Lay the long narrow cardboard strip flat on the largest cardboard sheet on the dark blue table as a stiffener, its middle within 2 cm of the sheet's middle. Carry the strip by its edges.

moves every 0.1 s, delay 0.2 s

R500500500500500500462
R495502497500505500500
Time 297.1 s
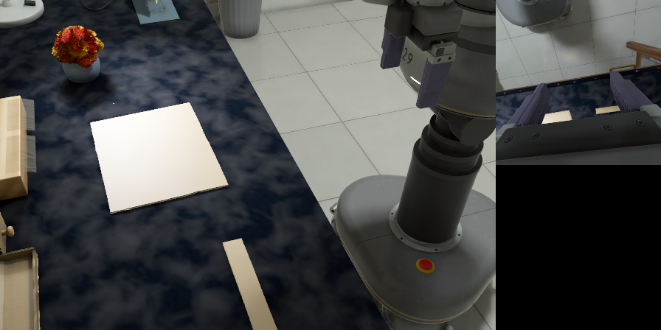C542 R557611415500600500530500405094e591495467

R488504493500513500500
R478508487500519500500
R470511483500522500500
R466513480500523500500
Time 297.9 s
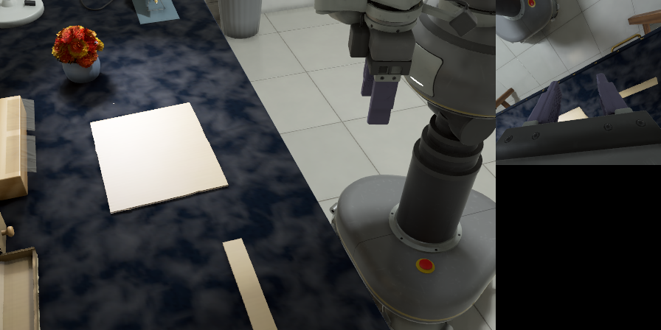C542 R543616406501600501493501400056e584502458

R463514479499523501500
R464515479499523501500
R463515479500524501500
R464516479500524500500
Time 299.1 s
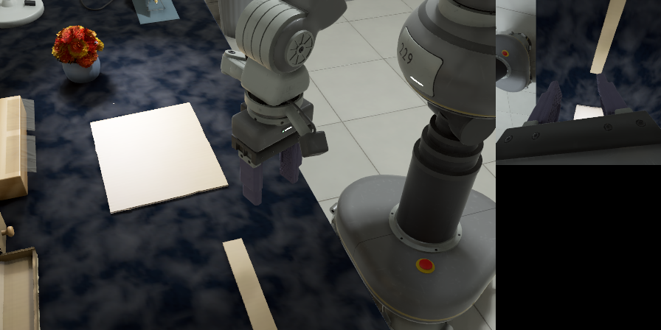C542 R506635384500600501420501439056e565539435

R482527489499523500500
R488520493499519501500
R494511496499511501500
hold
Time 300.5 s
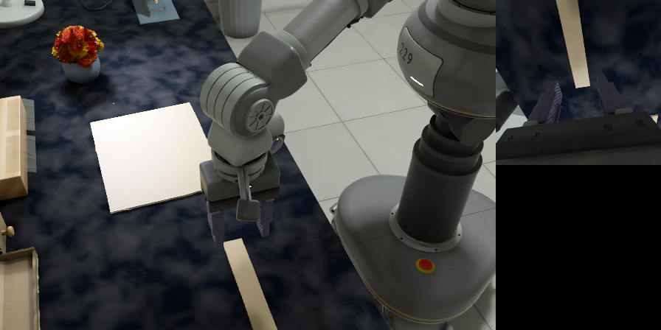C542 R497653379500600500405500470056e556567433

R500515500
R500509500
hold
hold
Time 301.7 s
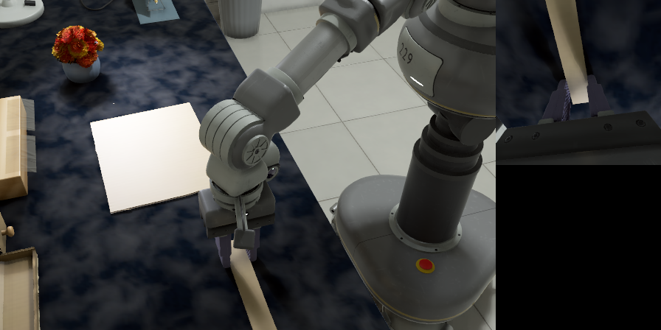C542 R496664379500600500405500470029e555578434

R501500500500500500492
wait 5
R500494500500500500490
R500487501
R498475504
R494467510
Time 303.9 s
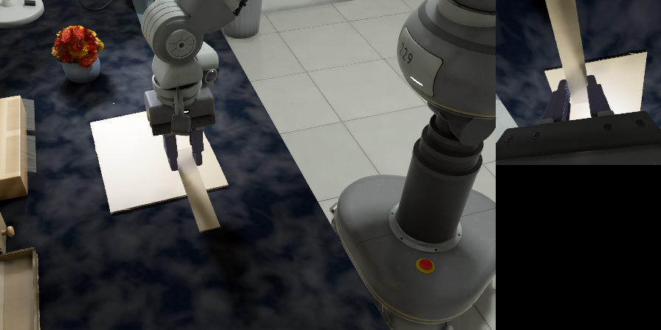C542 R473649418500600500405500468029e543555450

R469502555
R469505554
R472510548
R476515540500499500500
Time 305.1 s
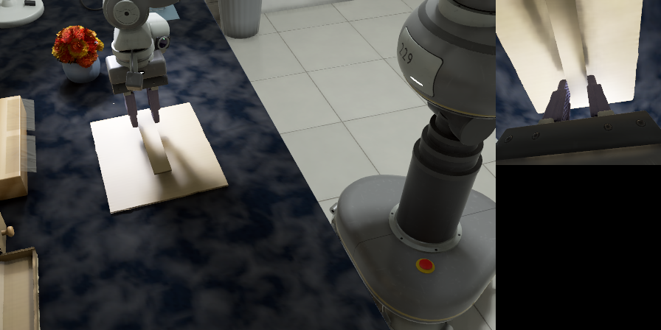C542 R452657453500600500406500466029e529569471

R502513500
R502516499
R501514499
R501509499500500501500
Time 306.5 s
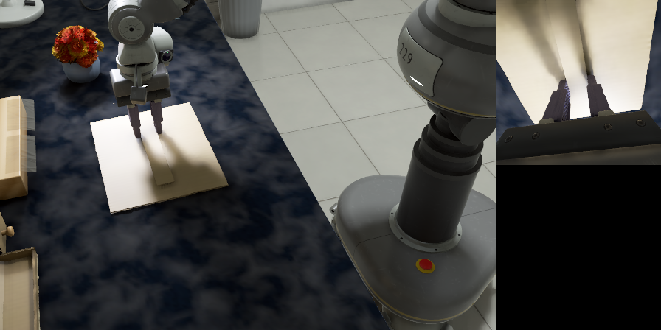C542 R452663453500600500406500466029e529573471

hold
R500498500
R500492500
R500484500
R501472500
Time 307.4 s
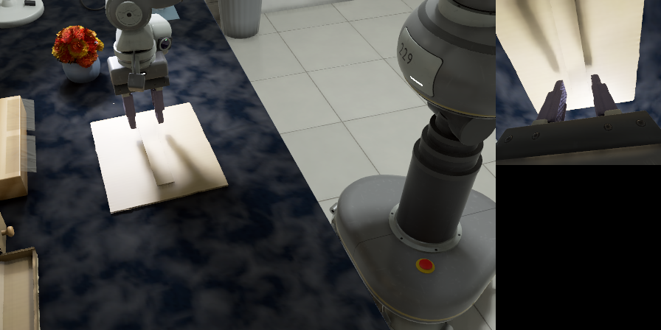C542 R452655453500600500406499466040e530566471

R501454500501500499540
R500471500500500499535
R500486500
hold
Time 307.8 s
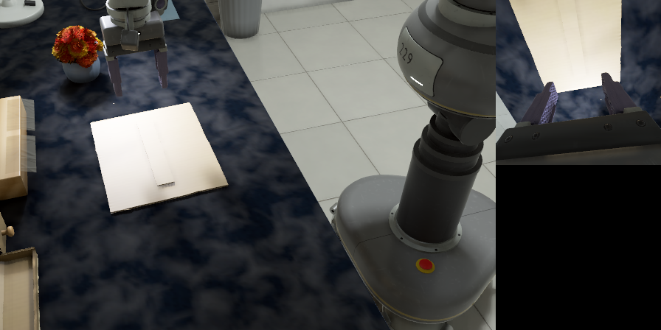C542 R453637453500600500406500466080e532554471

hold
hold
hold
hold
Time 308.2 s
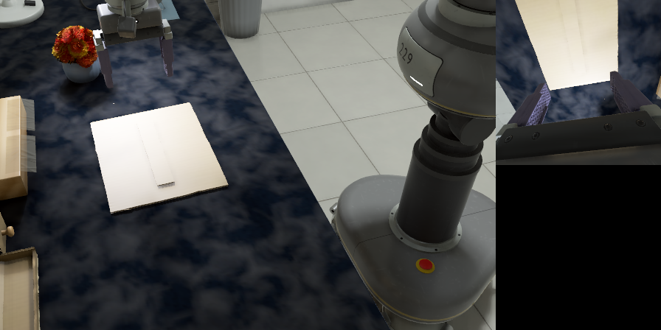C542 R452633453500600500406500466094e532553471

hold
hold
hold
hold
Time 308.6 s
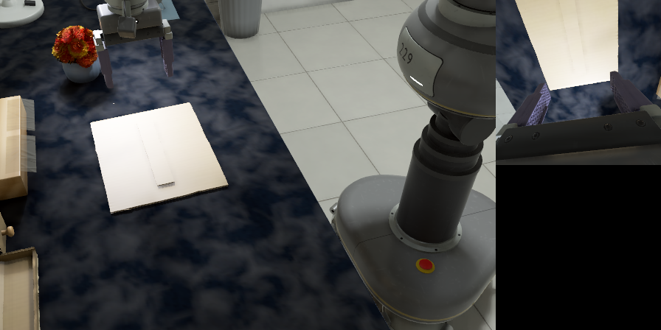C542 R452633453500600500406500466094e532553471

hold
hold
hold
hold
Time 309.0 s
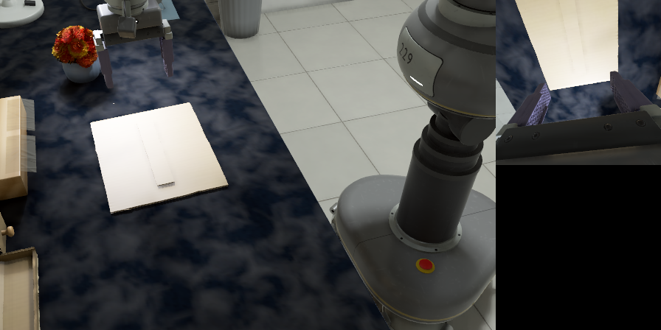C542 R452633453500600500406500466094e532553471

done
